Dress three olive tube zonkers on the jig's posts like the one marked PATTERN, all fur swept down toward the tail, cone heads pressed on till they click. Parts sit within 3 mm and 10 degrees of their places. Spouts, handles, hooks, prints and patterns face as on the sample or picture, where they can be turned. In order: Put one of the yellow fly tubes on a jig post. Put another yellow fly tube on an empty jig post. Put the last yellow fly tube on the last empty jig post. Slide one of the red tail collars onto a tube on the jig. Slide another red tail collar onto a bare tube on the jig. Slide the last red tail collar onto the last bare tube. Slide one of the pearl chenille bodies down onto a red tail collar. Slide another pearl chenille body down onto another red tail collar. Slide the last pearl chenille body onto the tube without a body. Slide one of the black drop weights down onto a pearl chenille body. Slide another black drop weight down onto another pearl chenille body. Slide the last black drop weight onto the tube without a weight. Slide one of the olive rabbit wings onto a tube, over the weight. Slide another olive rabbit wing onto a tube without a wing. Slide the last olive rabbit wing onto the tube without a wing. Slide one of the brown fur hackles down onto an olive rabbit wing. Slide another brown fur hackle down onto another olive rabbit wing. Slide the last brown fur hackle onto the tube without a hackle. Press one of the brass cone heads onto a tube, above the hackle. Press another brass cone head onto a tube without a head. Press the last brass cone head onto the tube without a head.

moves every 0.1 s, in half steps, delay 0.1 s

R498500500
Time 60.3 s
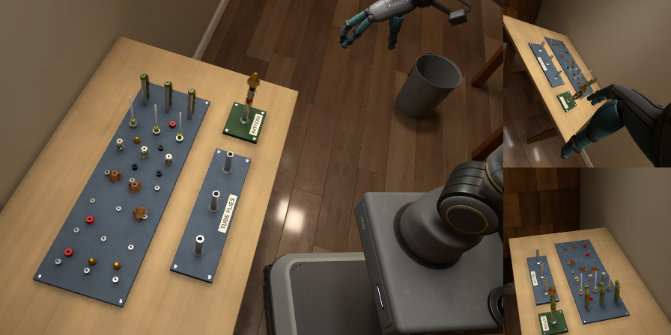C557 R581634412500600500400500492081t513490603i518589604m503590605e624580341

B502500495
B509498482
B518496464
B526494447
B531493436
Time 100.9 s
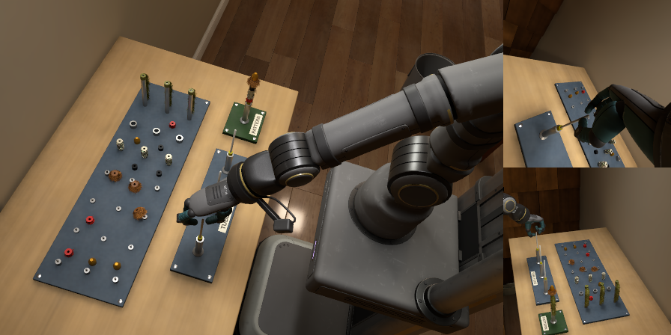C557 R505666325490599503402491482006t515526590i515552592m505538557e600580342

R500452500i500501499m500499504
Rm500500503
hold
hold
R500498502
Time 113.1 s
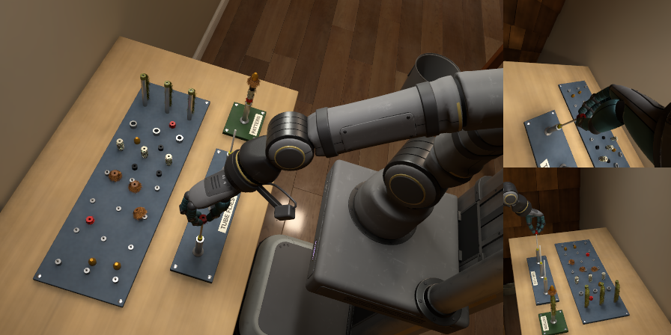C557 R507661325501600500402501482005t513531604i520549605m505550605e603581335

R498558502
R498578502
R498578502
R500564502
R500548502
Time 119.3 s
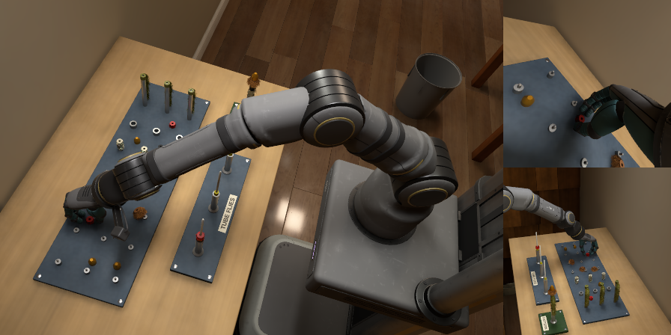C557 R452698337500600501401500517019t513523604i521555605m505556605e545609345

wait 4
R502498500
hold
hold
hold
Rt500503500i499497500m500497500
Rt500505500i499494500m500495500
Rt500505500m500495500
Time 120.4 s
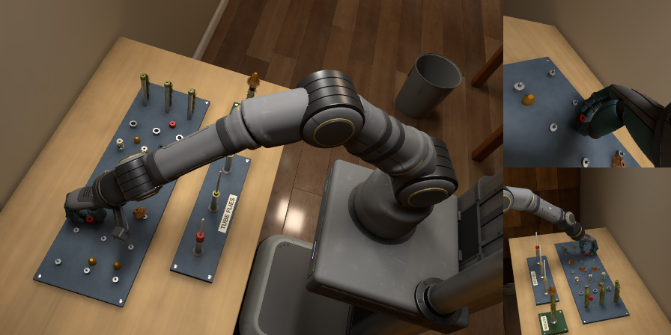C557 R453698337500600501401500517017t513525605i520554606m505554605e545609345

Rt500505500i500494500m500495500
Rt500505500i500494500m500495500
Rt500501500i500494500m500494500
Rt500503499i500498499m500498499
Rt501508497i499498498m500498498
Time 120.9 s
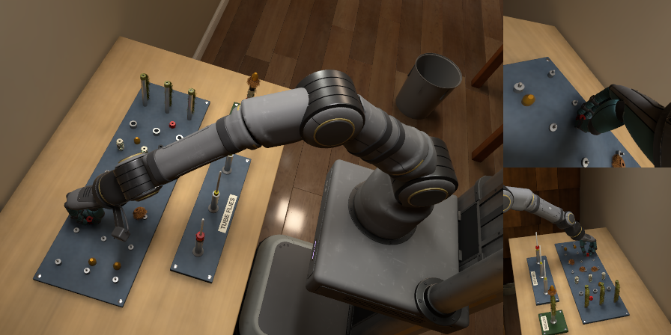C557 R453698337500600501401500517007t513527605i520546606m505548606e545609345

R502496502t501510497
R504478502500498500500t501510497i499497499m500496498
R508452503500496500500t501508498i499495499
R525420507500492500500
R548398511500488500500
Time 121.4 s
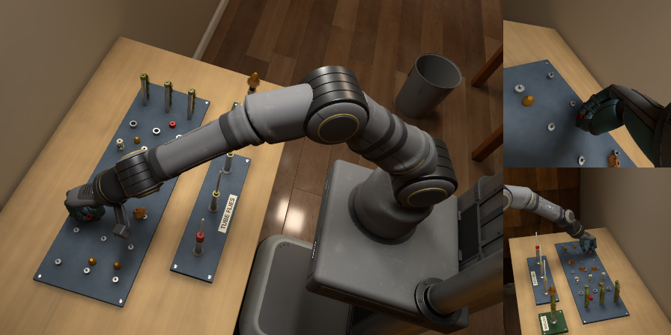C557 R453694337500600501401500516005t513530604i520547606m506549605e546608346

R572390516500484500500
R591392518500482500500
R603400521500480500500
R613408521500480498500
R619416523500478498500
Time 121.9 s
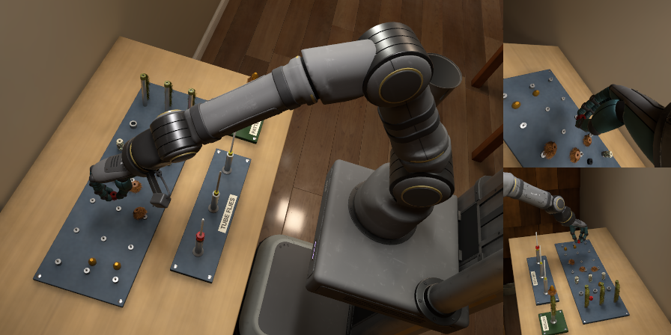C557 R468673340499600501400499505005t513530605i520547606m506548605e562592352

R623422524500478498500
R626432526500478498500
R628440526500480498500
R630452526500482496500
R627458524500482498500
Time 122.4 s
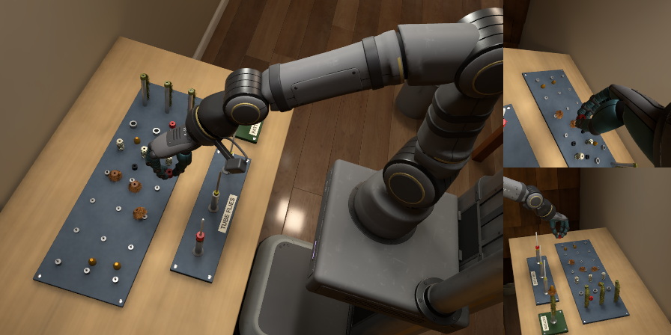C557 R493659345499600501400500491005t513530605i520547606m506548605e588581350

R611470520498484500500
R588484516498488502500
R557496510
hold
hold
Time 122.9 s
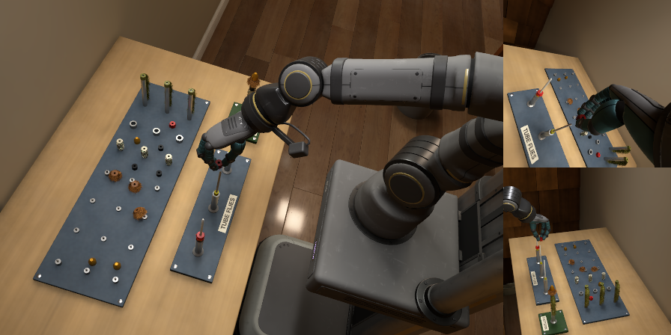C557 R512655348499600501402499483005t513530605i520547606m506548605e607582333

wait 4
R498500502
R498502504
hold
Rt502508498
hold
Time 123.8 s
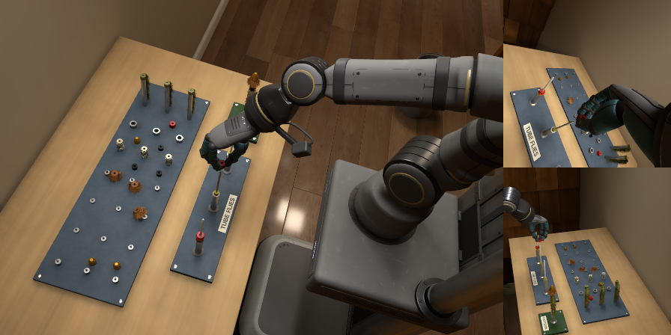C557 R513655349499600500402499483005t513530605i520547606m506548605e608582333

hold
R498502500
R500506500
R502510498
R502512498
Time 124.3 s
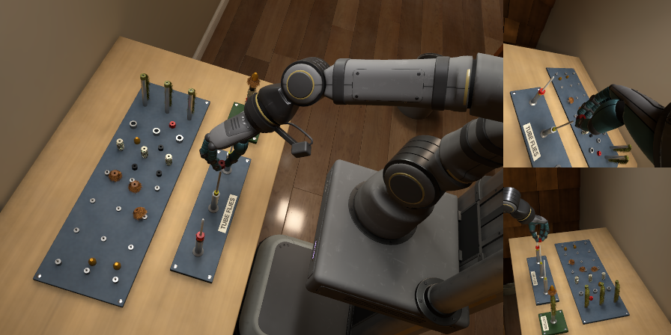C557 R513656349499600500402499483005t513530605i520547606m506548605e608582333

R502514498
R500514500
R500516500
R500516502
R500516502
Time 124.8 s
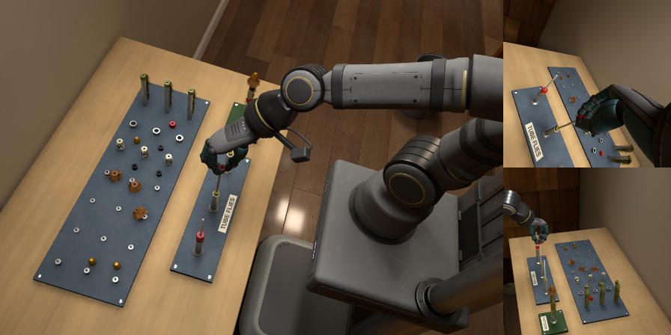C557 R513658348499600500402499483005t513530605i520547606m506548605e607582334

R500516502
R498512500
R498498502
hold
R500496502
